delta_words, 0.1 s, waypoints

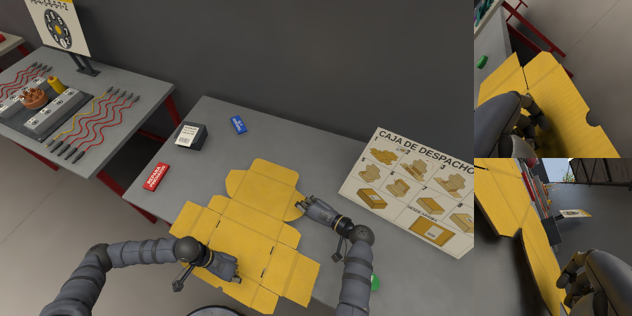R 192 877 344, -19 72 66, -85 -46 25, 26, tips 17 19 106, 16 75 107, 6 44 74, -10 40 66, -21 39 60. L -111 909 122, 6 99 12, -89 0 46, 26, tips 16 -19 106, 16 -75 107, 6 -43 74, -10 -40 66, -21 -39 60. Base. Camera 1702, -7 83 55, 100 8 0

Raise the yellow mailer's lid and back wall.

R left 1 up 1 away 1 tipaway 0 open 1t500500500i500501500m500500500r500499499l500499500 L left 1 down 6 tipaway 0 open 1t500500500i500500500m500500500l500500499 B500500500
